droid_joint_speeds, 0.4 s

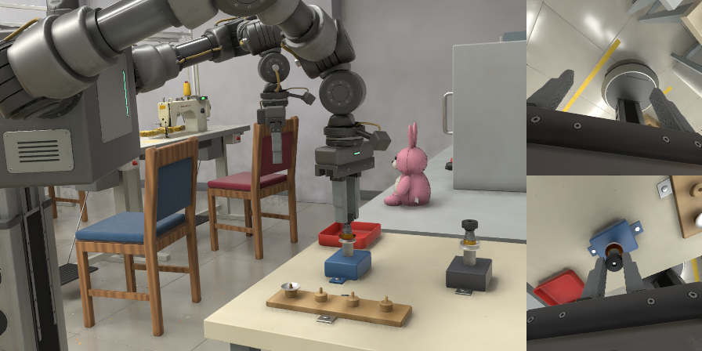R joints 114 14 -129 92 -56 22 -153, 566 -167 106, 0 0 -100, -65 -76 0, 24. L joints 109 40 -100 124 -84 13 173, 445 259 155, 0 0 -100, 0 -100 0, 110. Torso joints 676. Camera 468 -1157 351, -4 98 -17, 100 3 -5

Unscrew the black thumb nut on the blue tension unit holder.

[-0.01, 0.00, 0.00, -0.01, -0.01, 0.00, 0.03, 0.65, 0.00, 0.00, 0.00, 0.00, 0.00, 0.00, 0.00, 0.00, 0.000]
